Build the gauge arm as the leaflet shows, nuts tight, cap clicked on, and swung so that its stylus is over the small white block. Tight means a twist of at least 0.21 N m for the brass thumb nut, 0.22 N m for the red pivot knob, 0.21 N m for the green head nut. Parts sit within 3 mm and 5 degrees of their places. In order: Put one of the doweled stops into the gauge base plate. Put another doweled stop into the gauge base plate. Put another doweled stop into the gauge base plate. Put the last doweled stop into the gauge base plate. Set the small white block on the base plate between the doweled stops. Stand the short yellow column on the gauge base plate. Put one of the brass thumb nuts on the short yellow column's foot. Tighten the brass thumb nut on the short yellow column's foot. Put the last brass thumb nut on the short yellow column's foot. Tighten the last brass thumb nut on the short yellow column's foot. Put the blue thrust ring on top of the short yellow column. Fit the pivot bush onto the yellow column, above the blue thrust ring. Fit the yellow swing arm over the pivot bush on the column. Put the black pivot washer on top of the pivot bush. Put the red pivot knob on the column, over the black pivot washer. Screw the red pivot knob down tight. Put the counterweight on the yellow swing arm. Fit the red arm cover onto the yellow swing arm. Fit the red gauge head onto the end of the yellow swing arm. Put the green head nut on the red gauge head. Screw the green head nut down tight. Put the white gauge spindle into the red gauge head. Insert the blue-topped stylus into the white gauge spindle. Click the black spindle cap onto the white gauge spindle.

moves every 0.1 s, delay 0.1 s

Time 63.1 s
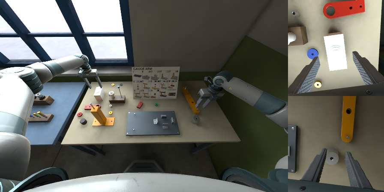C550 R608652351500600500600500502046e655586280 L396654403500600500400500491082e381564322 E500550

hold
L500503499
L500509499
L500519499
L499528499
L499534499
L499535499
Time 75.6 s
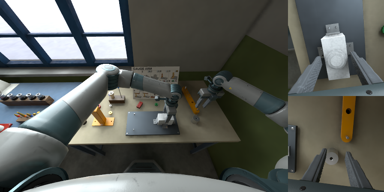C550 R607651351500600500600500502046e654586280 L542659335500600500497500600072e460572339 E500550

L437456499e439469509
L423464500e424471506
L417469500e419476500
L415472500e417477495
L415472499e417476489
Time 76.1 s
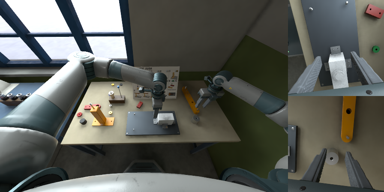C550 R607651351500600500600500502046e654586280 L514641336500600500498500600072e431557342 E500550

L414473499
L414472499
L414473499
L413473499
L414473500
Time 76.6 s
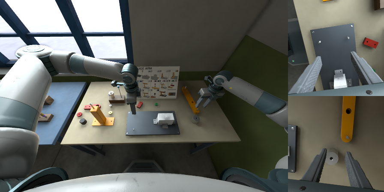C550 R608651351500600500600500502046e654586280 L484631336500600500498500600072e403550335 E500550

L414473499e421481451
L414472499
L414472499
L414473500
L417474499
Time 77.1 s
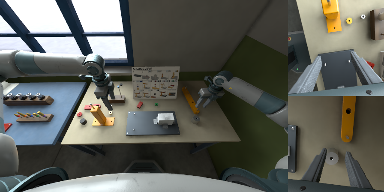C550 R608651351500600500600500502046e654586280 L450621336500600500498500600072e372543315 E500550

L421475499500501501500e450494438
L432478499e463495448
L449483499
L467489499
L483494500
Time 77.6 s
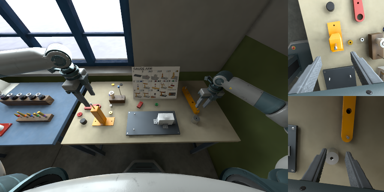C550 R608651351500600500600500502046e655586280 L423612337500600500499500600072e353541292 E500550

hold
hold
hold
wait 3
L501500499
hold
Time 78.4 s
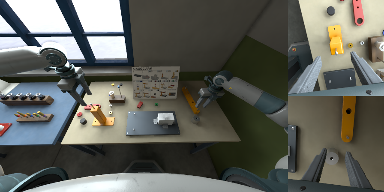C550 R608651351500600500600500502046e655586280 L420611337499600500499500600072e351541289 E500550

hold
hold
hold
L500507498500500499503
L500515499
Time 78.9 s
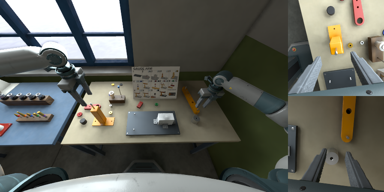C550 R608651351500600500600500502046e655586280 L421611337500600500499500600073e351541289 E500550

L500527499500499500495
L499535499
L500539499
L500540499
L500540499e501514504
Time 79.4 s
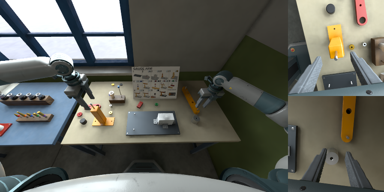C550 R608651351500600500600500502046e655586280 L421625337500600499498501600070e351547290 E500550

L500540499
L500540499
L500538499
L500534498
L500528498
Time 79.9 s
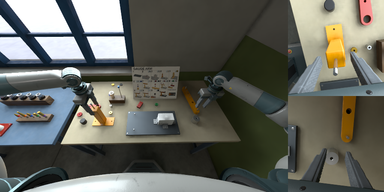C550 R608651351500600500600500502046e655586280 L421641337500600499498501600070e352553292 E500550

L500518499
hold
hold
hold
hold
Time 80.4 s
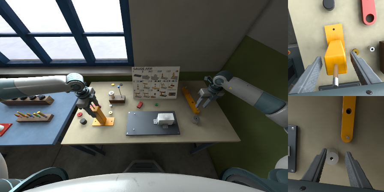C550 R608651351500600500600500502046e655586280 L421645337500600500498500600070e352555292 E500550

L500499498500500500460
L500499498500500500460
L500499499500500500460
L499499499500500500460
L500498499500500500490
L500492499500500500490
L502485499500501500490
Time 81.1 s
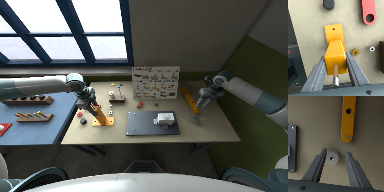C550 R608651351500600500600500502046e655586280 L421645337500600500498500600044e352555292 E500550

L515473498500508500500
L531464498501518499500e513484521
L551461497501531499500e526480536
L566465497501540500500
L574470496500546500500
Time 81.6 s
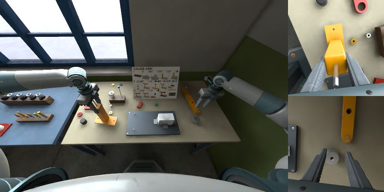C550 R608651351500600500600500502046e655586280 L434634336500600500525500597044e358550301 E500550

L578473496500549500500
L578474496500550499500
L578474495501550499500e563484552
L578475494501550499500e567483548
L577474495501550500500e573482545
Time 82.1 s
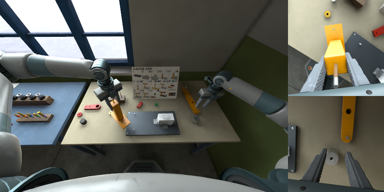C550 R608651351500600500600500502046e655586280 L464625335500600500581500559044e382544323 E500550

L574476495500547500500e571485539
L567477496500542500500e564487531
L552482497501533499500e550491521
L535487497501523499500e534494513
L519491498501513499500e520497507
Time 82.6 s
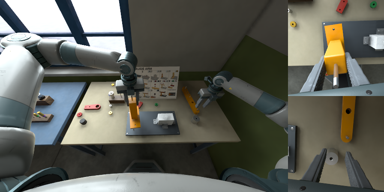C550 R608652351500600500600500502046e654586279 L488618334499600500599501510044e402540334 E500550

Le509498503
hold
hold
hold
hold
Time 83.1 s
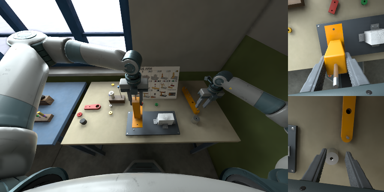C550 R608651351500600500600500502046e654586280 L491617334500600500600500502044e407539336 E500550

L497500498
L494505498
L489514498
L485522498
L481529498
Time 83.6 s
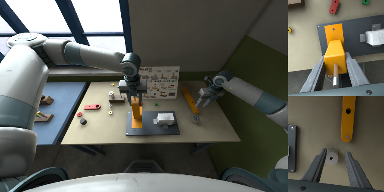C550 R608651351500600500600500502046e654586280 L489622334500600501600500502044e405542335 E500550

L480533498
L483532497
L489527498499500500500e493519498
L494519498e498514500
L498512498e500508500
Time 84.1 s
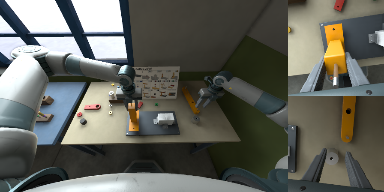C550 R608652351500600500600500502046e654586279 L484635333500600500600500502044e401551334 E500550

L499505499e501504500
L499501498e501501500
hold
hold
hold
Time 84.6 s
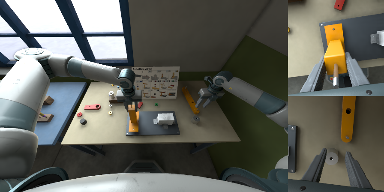C550 R608652351500600500600500502046e654586279 L484637333500600501600500502044e401552334 E500550

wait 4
L498496498
hold
hold
hold
L499499498
L499502498
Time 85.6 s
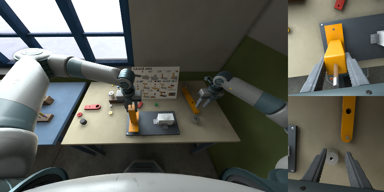C550 R608652351500600500600500502046e654586279 L483637333500600501600500502044e400552334 E500550

L499507498
L499510498
L499510498
L499507498
L499503498
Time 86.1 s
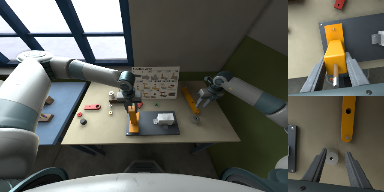C550 R608652351500600500600500502046e654586280 L483640333500600500600500502044e401554334 E500550

hold
hold
L499497499
hold
hold
hold
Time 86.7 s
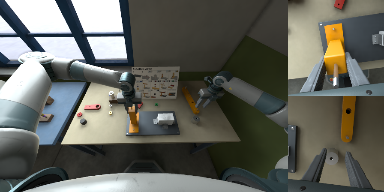C550 R608652351500600500600500502046e654586280 L483642334500600500600500502044e401555334 E500550

L499499498501500500516
hold
hold
L499500499500500500500
hold
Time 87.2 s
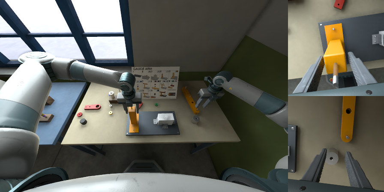C550 R608652351500600500600500502046e654586280 L483641334500600501600500502060e401555334 E500550

L499494499
L499486498
L498468498
L498449498
L498432500
